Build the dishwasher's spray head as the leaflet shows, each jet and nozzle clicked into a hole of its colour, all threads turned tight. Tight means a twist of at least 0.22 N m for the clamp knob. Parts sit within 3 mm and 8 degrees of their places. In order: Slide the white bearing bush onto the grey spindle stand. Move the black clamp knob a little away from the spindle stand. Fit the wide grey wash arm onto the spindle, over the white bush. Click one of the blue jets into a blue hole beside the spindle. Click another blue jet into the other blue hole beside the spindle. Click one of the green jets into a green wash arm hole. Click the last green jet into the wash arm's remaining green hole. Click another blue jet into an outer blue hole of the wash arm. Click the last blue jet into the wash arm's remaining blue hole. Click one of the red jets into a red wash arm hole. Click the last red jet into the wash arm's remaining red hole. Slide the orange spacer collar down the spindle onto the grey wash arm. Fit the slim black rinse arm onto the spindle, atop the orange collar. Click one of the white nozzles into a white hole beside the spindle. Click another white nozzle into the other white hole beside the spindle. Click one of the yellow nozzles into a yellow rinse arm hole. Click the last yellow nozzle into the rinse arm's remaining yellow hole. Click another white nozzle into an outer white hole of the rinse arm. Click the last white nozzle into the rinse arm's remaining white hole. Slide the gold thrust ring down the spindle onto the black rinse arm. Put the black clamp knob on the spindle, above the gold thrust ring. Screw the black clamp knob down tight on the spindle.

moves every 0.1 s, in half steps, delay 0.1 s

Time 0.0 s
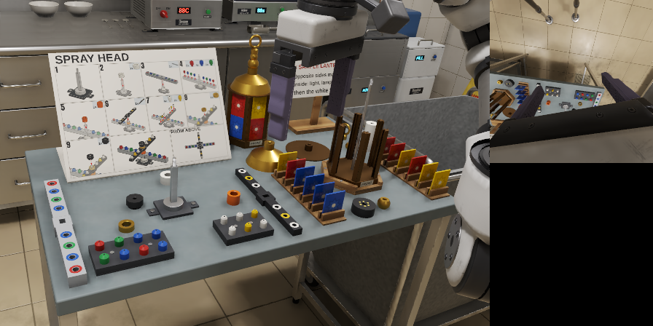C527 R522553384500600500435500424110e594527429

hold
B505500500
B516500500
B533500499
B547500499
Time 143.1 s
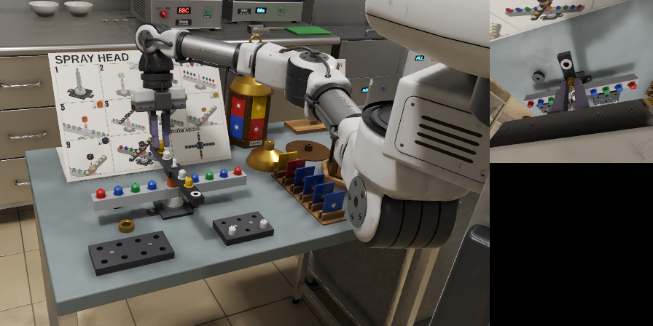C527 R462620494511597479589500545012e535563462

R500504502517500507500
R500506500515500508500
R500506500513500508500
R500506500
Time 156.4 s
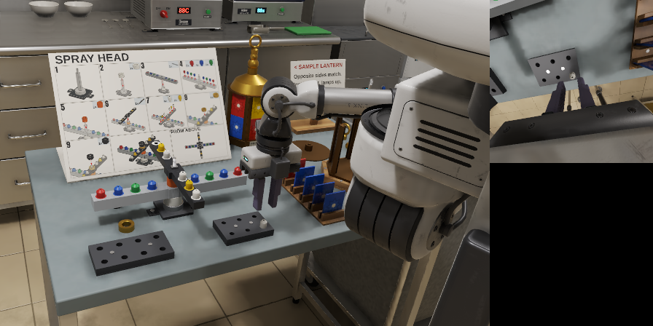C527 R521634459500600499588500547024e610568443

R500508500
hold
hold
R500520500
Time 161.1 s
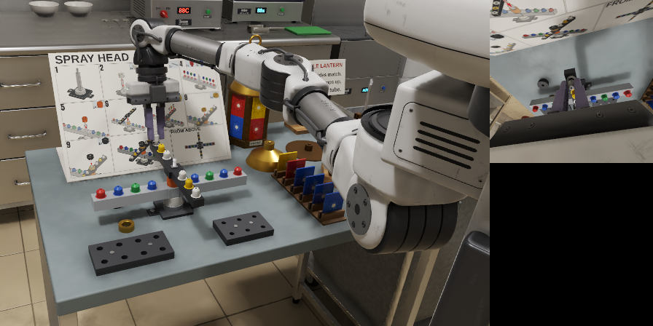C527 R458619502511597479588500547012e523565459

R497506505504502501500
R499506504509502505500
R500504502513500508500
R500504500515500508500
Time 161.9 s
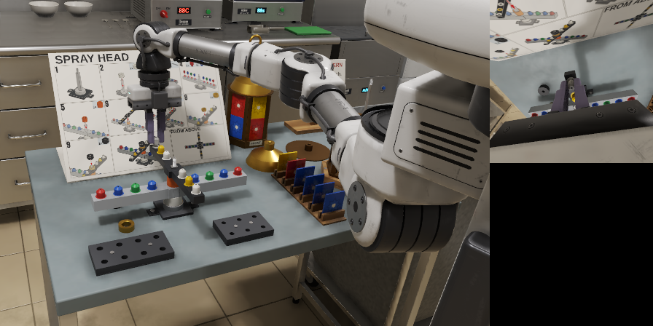C527 R458621502505599491588500547012e534564462

hold
hold
R500512500498500498500
R500520500495500497500
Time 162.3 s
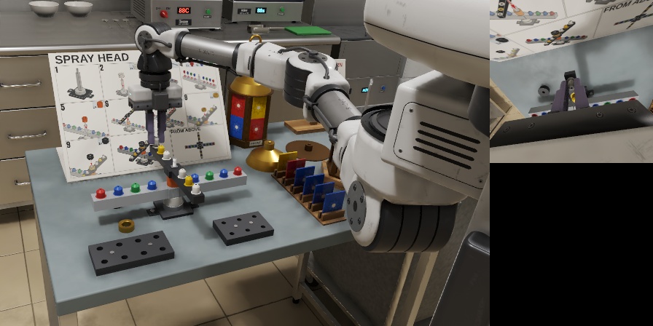C527 R458621502504600492588500547012e534564462

R500528500493500497500
R498530500493500497500
R498526500
R498518500
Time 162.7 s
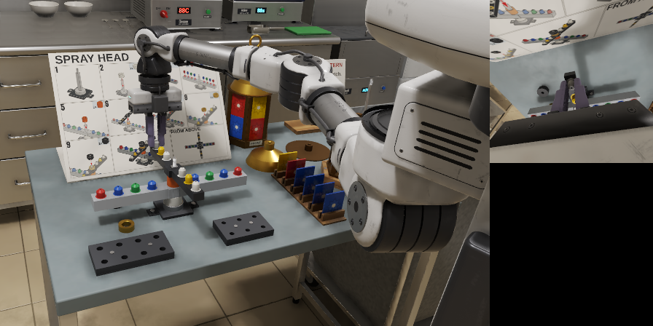C527 R458623502506599488589500546012e531566462

R500504502507500503500
R502492502511500504500
R502484502513500508500
R504480499515500508500
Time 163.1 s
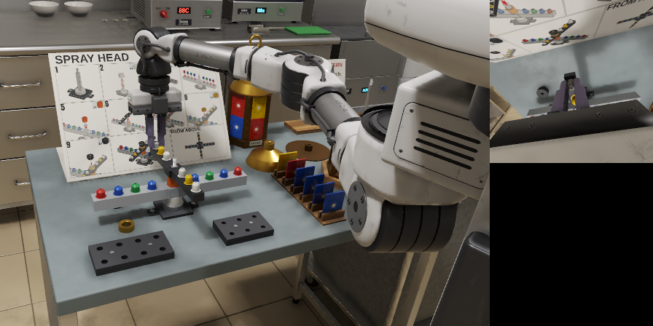C527 R458623502505600492589500547012e536564462

R504482499513500506500
R502488498509500505500
R500494498
hold
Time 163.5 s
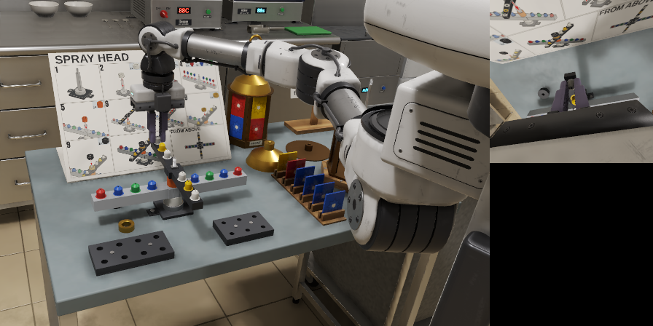C527 R458620502500600500589500546012e540562463

hold
hold
R500504500
R500506500500500500512
R500506500
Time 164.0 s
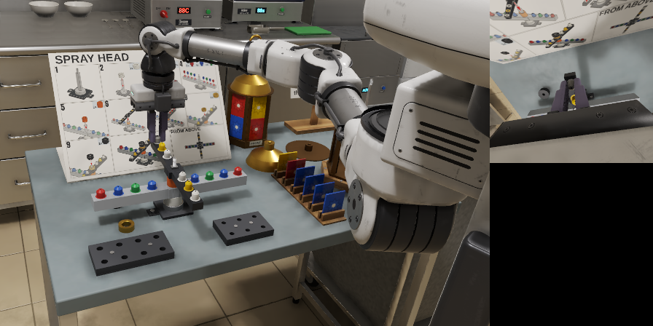C527 R458620502500600500589500547012e541562463

hold
hold
hold
hold
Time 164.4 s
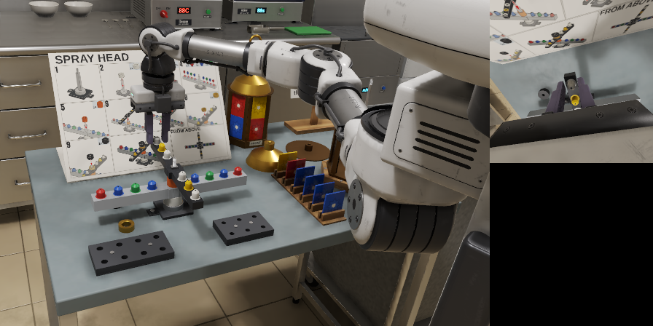C527 R458620502500600500589500547024e541562463

R500498500
R500482500
R499464494500500500521
R497454470502500502500
R496458442505500503500
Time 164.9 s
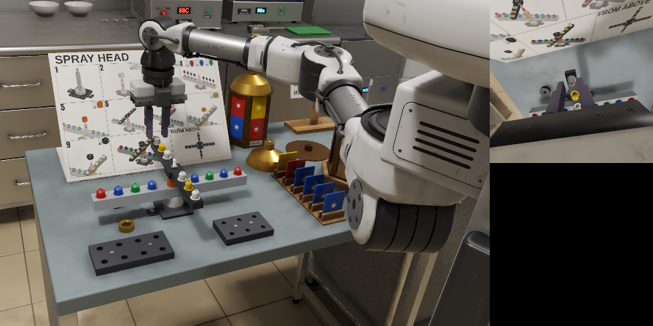C527 R458616501500600500589500546024e541560463

R494476416509500503500
R492496402509500505500
R491516396511500504500e531496501
R491526398511500506500
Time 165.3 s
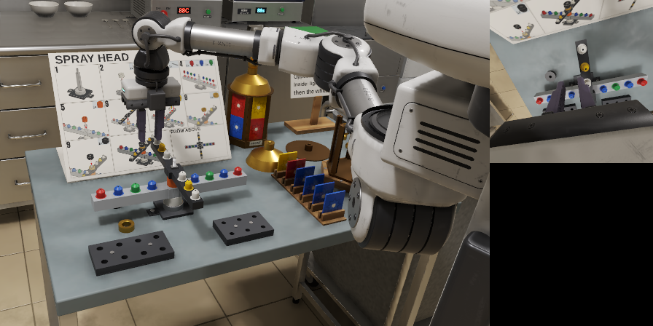C527 R456613481496600508589500547024e549555462

R491534400511500506500
R492542402511500506500
R493554408511500506500
R490566418511500506500
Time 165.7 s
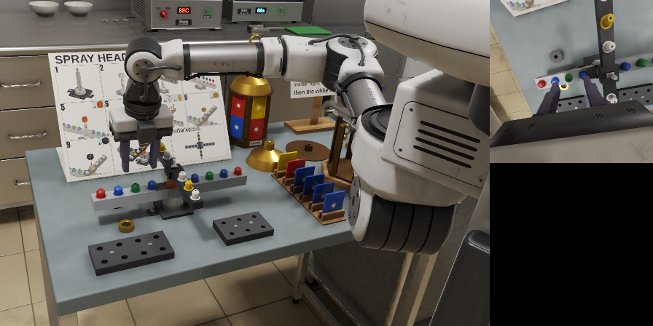C527 R455621461491598517589500546045e550555462

R490580439509500505500
R489586457505500503500
R493574481502500502500
R493552497
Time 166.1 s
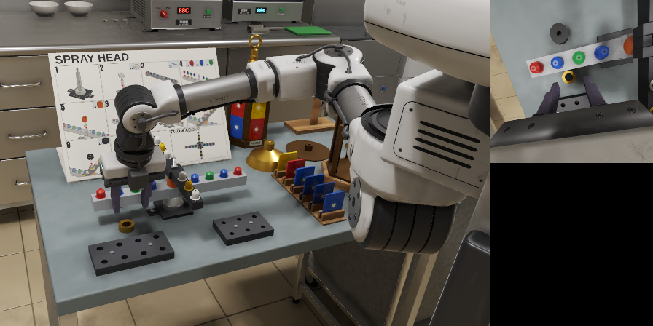C527 R453637452489597521589500547045e545561463

R497526505
R498510502
hold
hold
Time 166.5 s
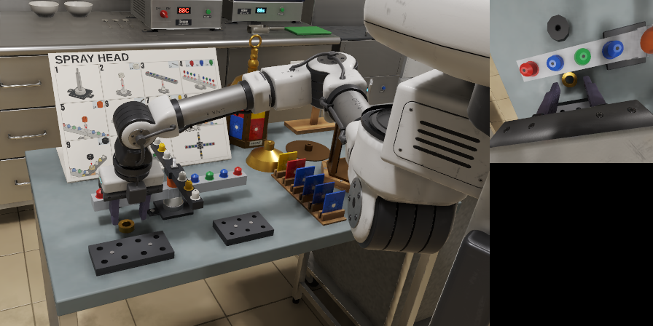C527 R452641452489597521588500547045e545563463

R496506501
R492514503
R491522506
R495522505
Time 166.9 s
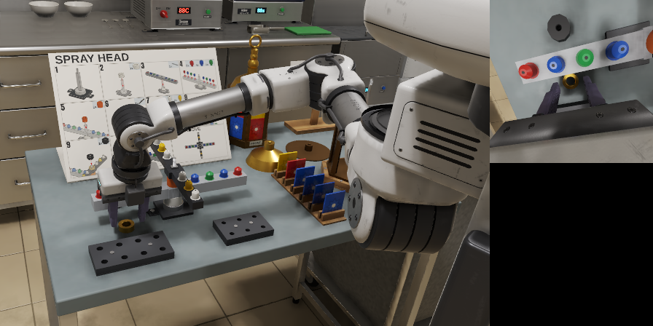C527 R451643453489597521589500547045e544564463

R496516503
R498510502
hold
hold
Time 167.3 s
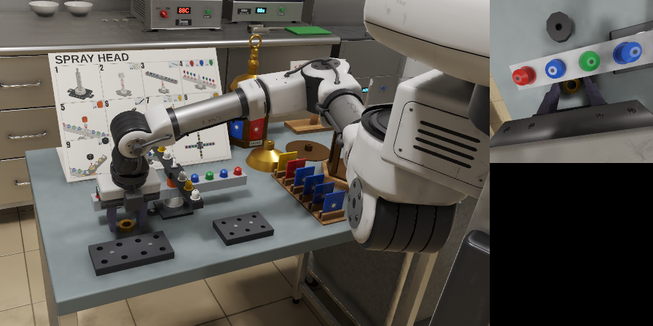C527 R451646453489597521588500547045e543566463

R500500500500500500460
R500500500500500500460
R500502500500500500460
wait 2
R500498500500500500469
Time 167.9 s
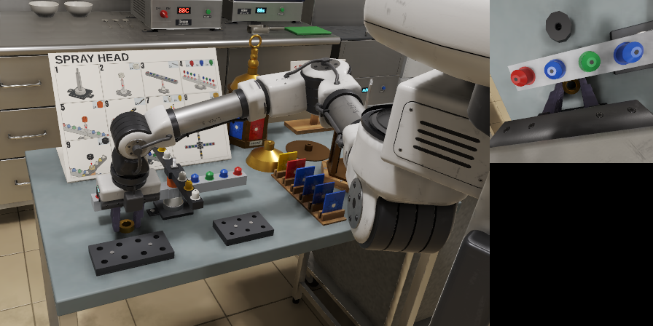C527 R451646453489597521588500547031e543566464

R500496500
R502484498
R505466493
R511438492500494500500
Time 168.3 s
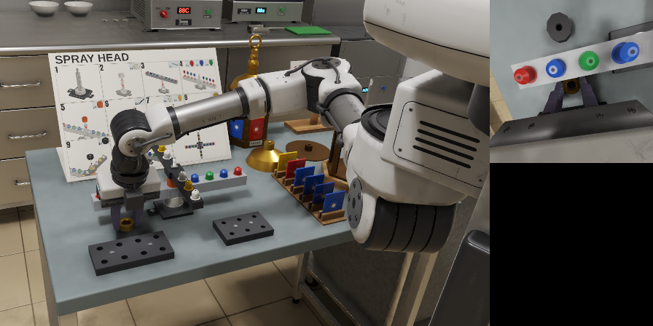C527 R451643453489597521588500547031e543565463

R518416497500486500500
R526410512500478500500
R533414529500474500500
R540422544500472500500
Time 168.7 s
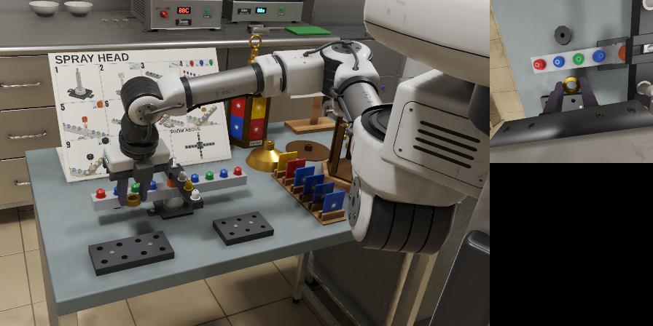C527 R456625455486597520581500558031e552555463

R546428555500472500500
R549436563500472500500
R550444567500476500500
R547460561500482500500
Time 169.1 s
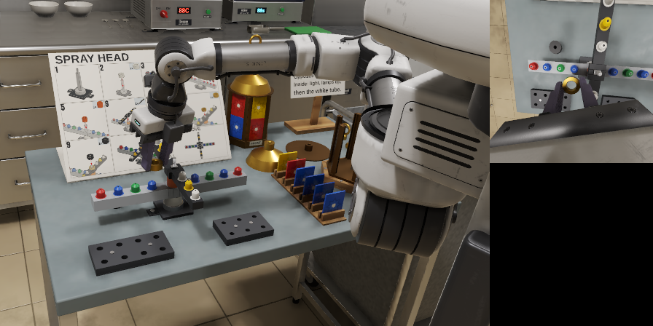C527 R464613465483597517570500571031e564552461

R541476552500488500500
R526502532
R511520514500498500500
R503520504
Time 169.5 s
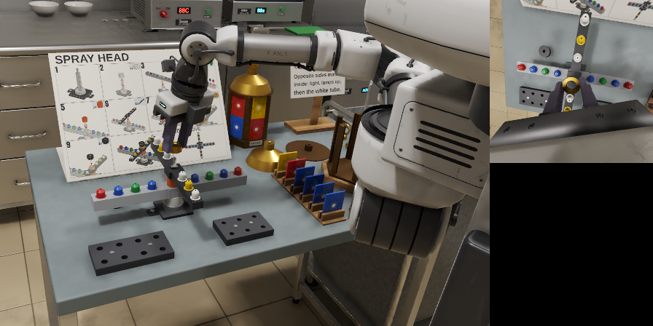C527 R471610474481597515565500576031e573552459

hold
hold
hold
R500518500
R500534502
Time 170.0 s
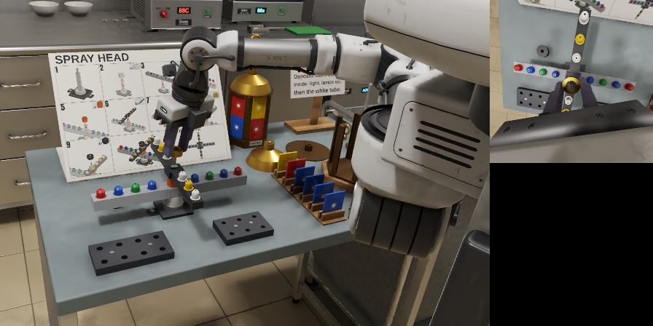C527 R472612474481597515565500576031e574554460

R500538502
R500528502
R500518500
R500512500
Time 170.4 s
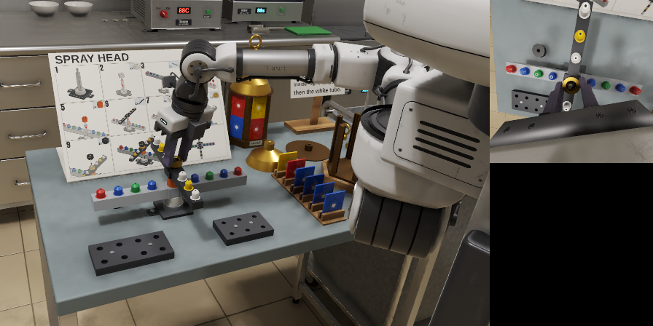C527 R472619475481597515565500576031e574557460

hold
hold
hold
hold
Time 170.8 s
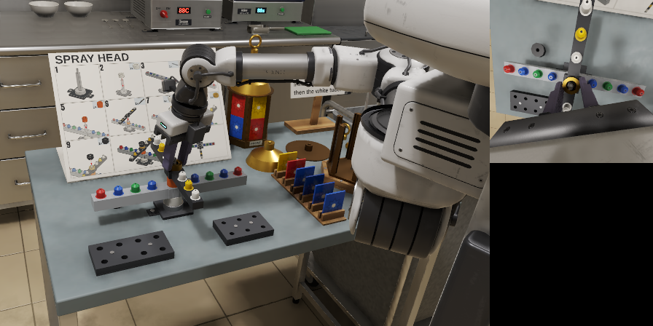C527 R472620475481597515564500576031e573557460

R500500502502500500515
hold
hold
R500500502500500500500
hold
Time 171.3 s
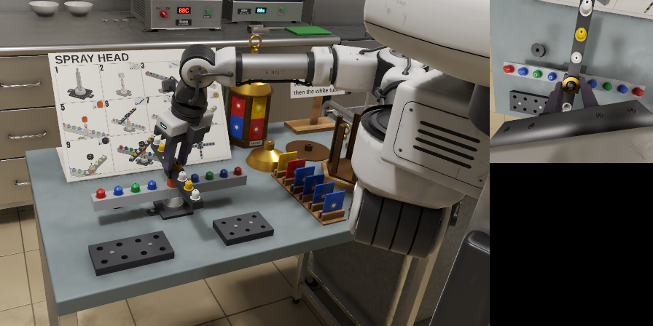C527 R472620475481597516564500577031e573557460

hold
R494492503
R484476513
R469462519500502500504
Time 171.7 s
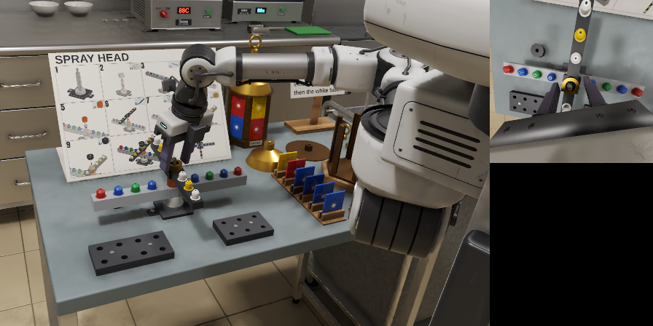C527 R471619475481597516564500577046e572556460

R453456524498504498500
R434476515493512493500
R418510498490522489500e391508512
R412544482487528486500
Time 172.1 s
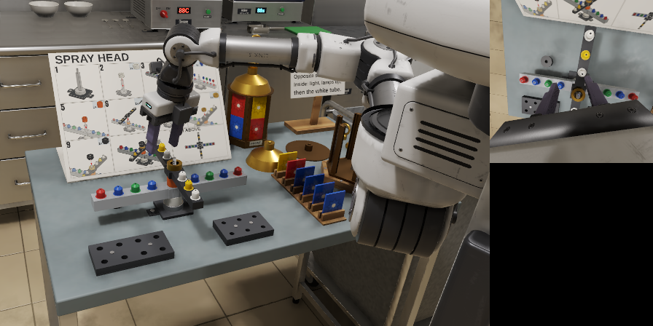C527 R462612479484598514567500574050e563554462

R417560479484532487500
R432574481484532487500
R447588485484530489500
R464588490488522492500
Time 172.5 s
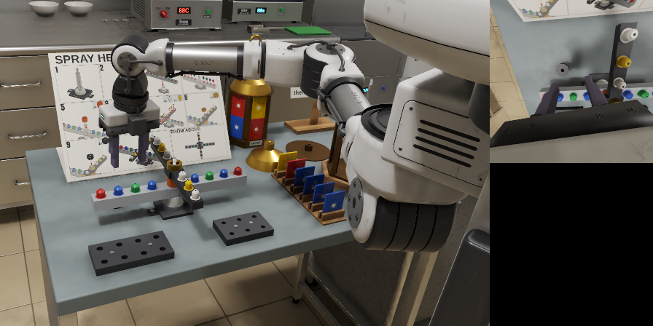C527 R445626475497600504583500556050e535563462

R483572495493512497500
R496546499498504500500
hold
R500504500
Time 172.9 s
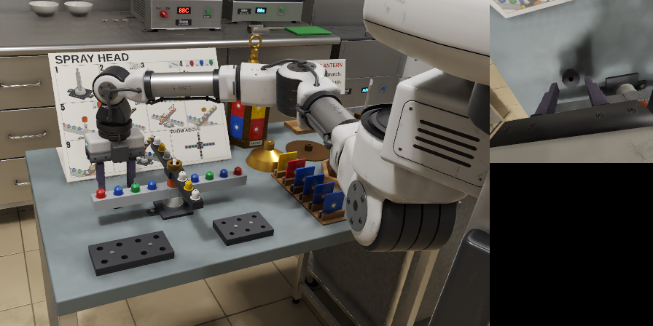C527 R441639474500600500587500549050e531569462

hold
hold
R498508500500472500500
R496516499500446500500
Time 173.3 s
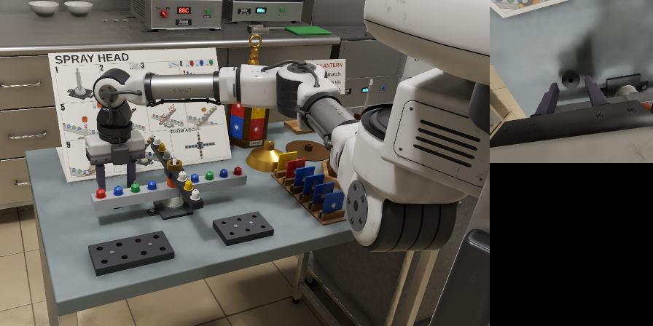C527 R441639474500600500587500550050e531569462

R498528498500456500500
R498532500500482500500
R500528500
R500518500500500500460
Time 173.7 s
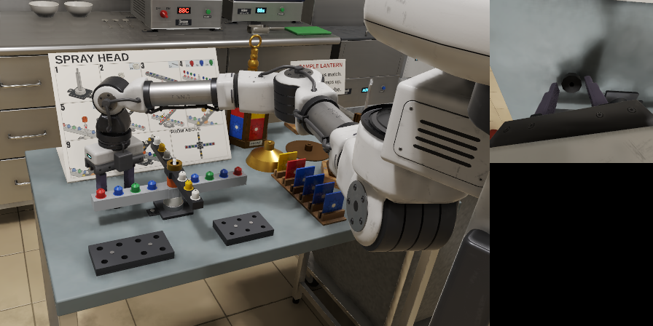C527 R441645474500600500572500570050e530572461

R500508500500500500460
R500502500500500500460
R500500500500500500460
R500500500500500500490
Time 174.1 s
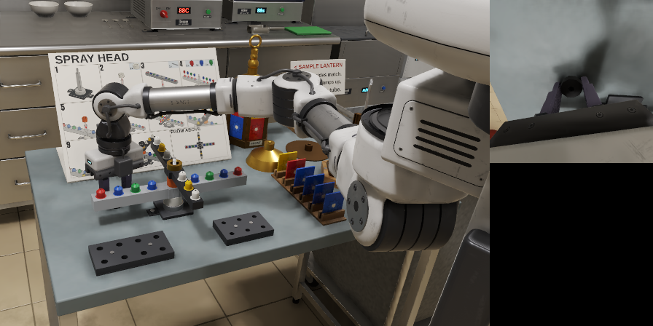C527 R441646474500600500572500570037e530573461

R500500500500500500490
R500498500500500500490
R500482500500498500500
R500462500500490502500
R504442499500462502500
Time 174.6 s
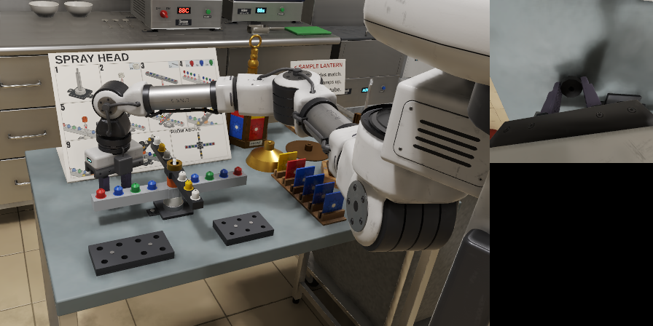C527 R441643474500600500570500572037e530571462

R508434501500432500500
R510434500500412500500
R514442502500406500500
R518448501500404502500
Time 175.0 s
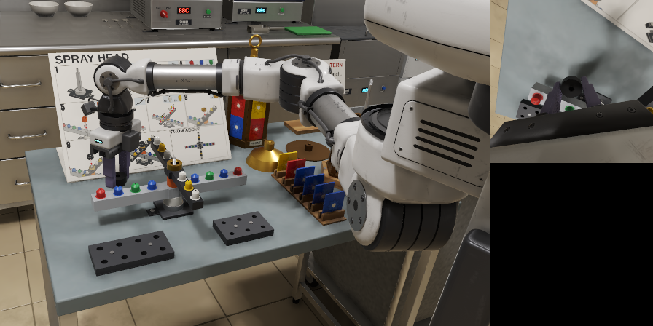C527 R443630474500600500521500598037e533565462

R520452499500404502500
R524456500500406500500
R524460500502406500500
R529464501500404500500
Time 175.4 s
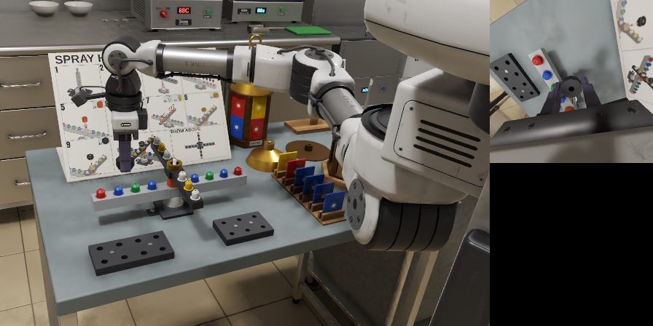C527 R447621474500600500456500590036e538561462

R531464501500404500500
R533466501500404500500
R535468500500406502500
R539470502500406500500
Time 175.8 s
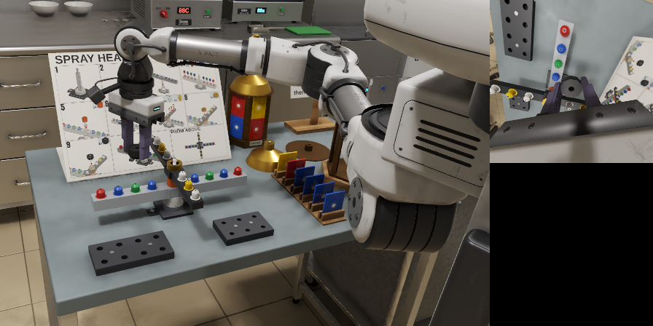C527 R454614474500600500409500542036e545559463

R543470501500404500500
R547472500500404500500
R553476501500406500500
R559488500500412500500
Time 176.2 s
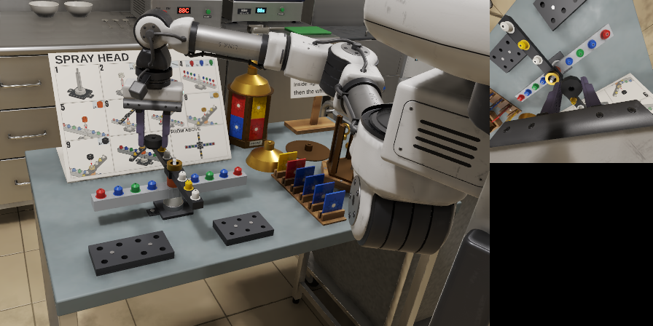C527 R463608474500600500403500476036e554558463

R559504500500424500500
R541522501500454500500
R518532501500482500500
R504526499
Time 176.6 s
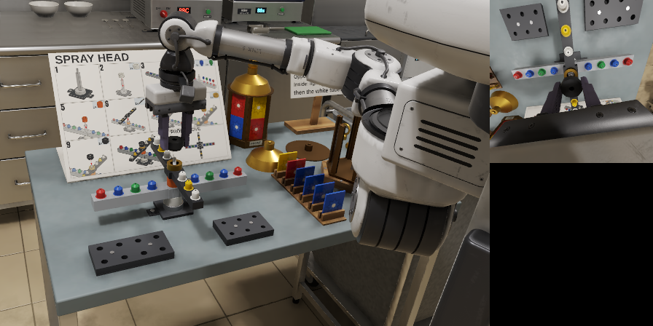C527 R472611474500600500417500444036e562561463

hold
hold
hold
R500504500
R500510500
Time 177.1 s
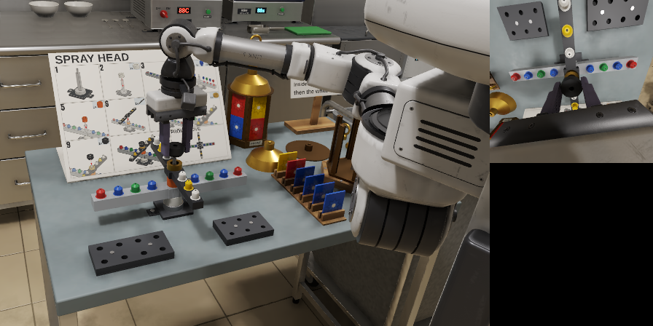C527 R472612474500600500417500444036e562562463

R500512500
R500512500
R500514500
R500514500
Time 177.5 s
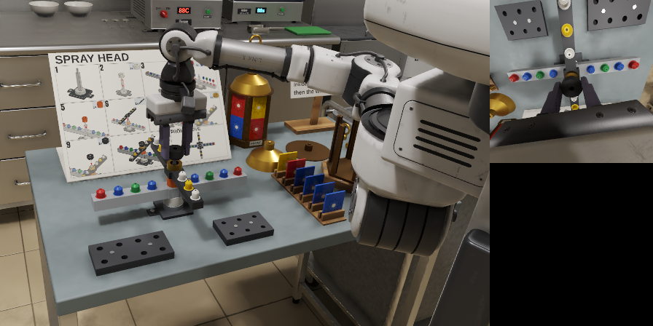C527 R472615474500600500417500444036e563563463

R500512502
hold
hold
R502502502500534498500
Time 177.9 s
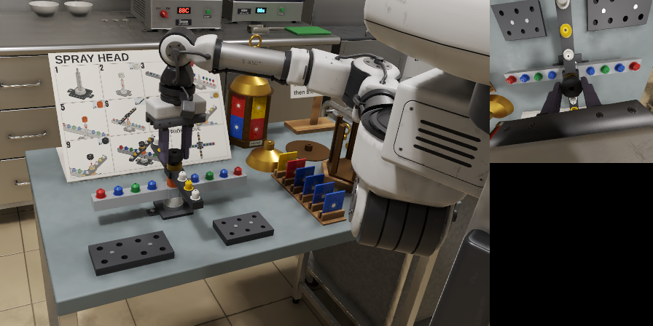C527 R472616474500600500417500444036e562564463

R502502502500572498500
R502502502500602498500
R502502502500618498500e500496500
R502504502498626498500
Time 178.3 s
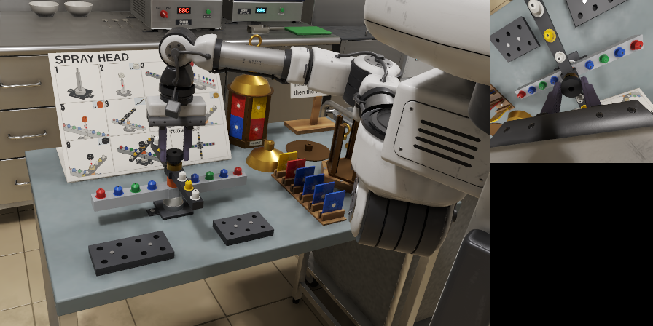C527 R472616474499600500400499492036e563562463

R502504502498628498500
R502504502498628498500
R502504502497628496500
R502504502497628496500
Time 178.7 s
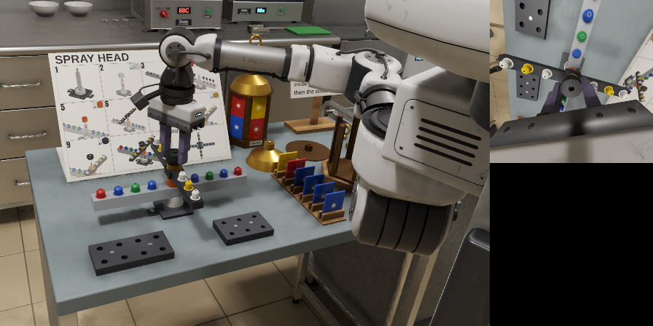C527 R472616474499600501431499572036e563560463

R504504501498628498500
R504504501498628498500
R504504499496628499500
R504504499496628499500
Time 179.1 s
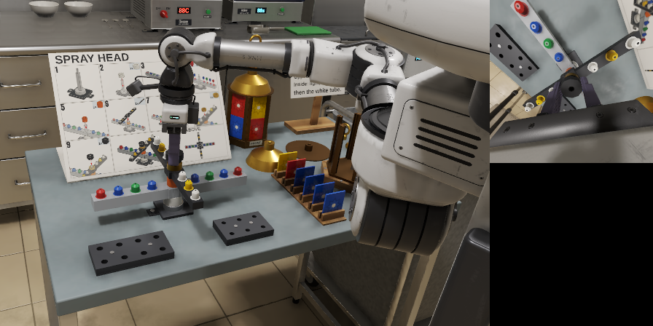C527 R472616474499600501513499599036e563556462

R502504500496628499500
R502504500496626499500e497486496
R502504500496626499500
R502504500496628499500
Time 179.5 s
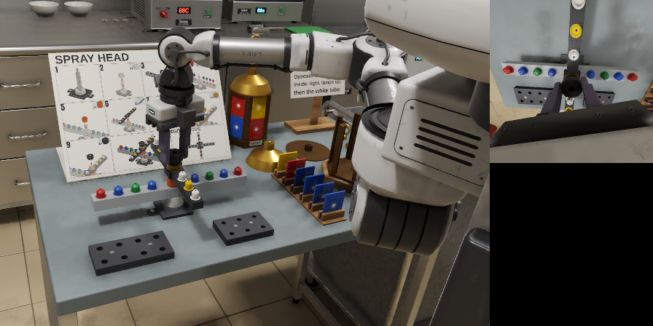C527 R472616474500600501579500562036e562553462

R502504500498628498500
R502504500498628498500e499482496
R502504500498628498500
R502504500498628498500
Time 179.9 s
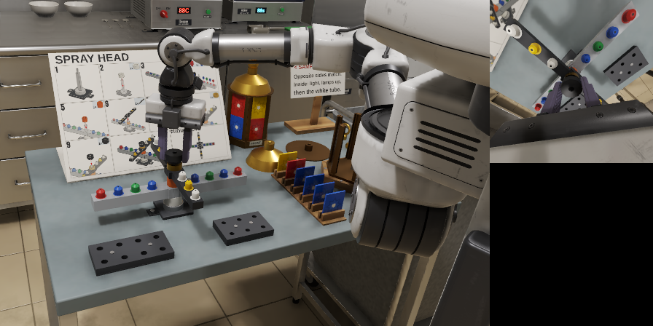C527 R472616474500600501597500478036e562549460

R502504500498624498500
R500504500498606498500
R500504500498580498500
R500504500498546500500
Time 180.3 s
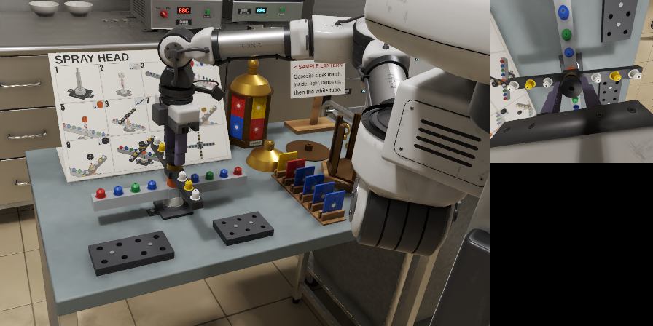C527 R472616474500600501543501410036e561542459

hold
hold
hold
R500504500498502500510
R500504500498502500509
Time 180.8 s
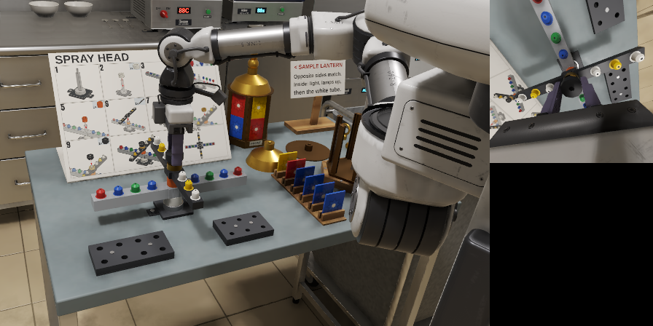C527 R472616474500600501531501405036e561542458

hold
hold
R500500498498482500500
R500498498500450500500e503518506
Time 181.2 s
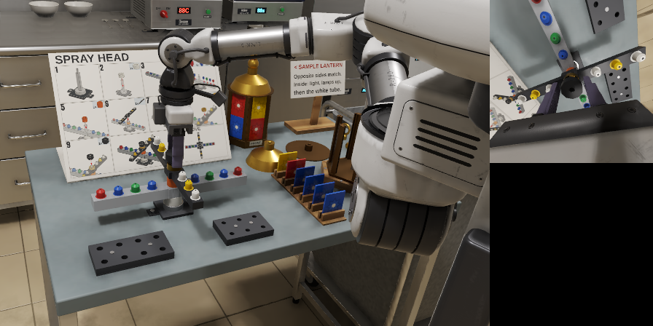C527 R472617474500600500530500405046e561542459

R500498500500418500500
R500500502500394500500
R500500502500384502500
R500500500500380502500
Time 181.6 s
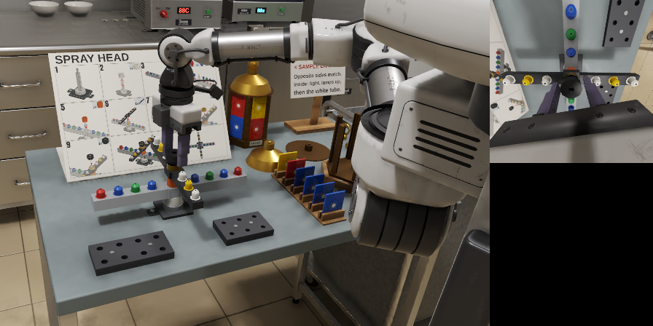C527 R472617474500600500580500440045e562548460

R500500500502380502500
R500500500502380500500
R500500500500380500500
R500500500500378500500
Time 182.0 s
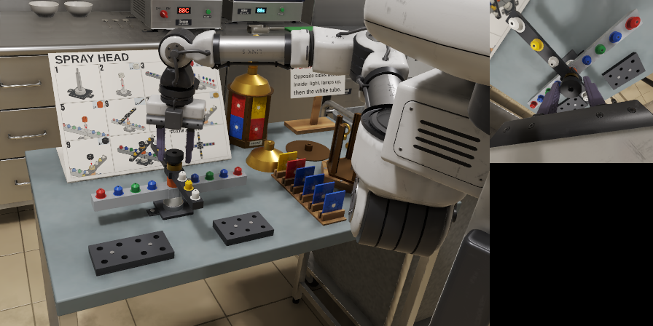C527 R472617474500600500598500520045e562552461

R500502500500378502500
R500500500500380502500
R500500500500380502500
R500500500500380502500
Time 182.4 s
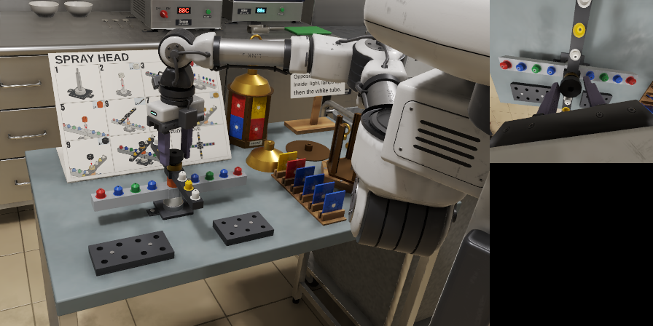C527 R472617474500600500550500587045e562556462

R500502500500378502500
R500500500500378502500
R500500500502380502500
R500500500502380500500
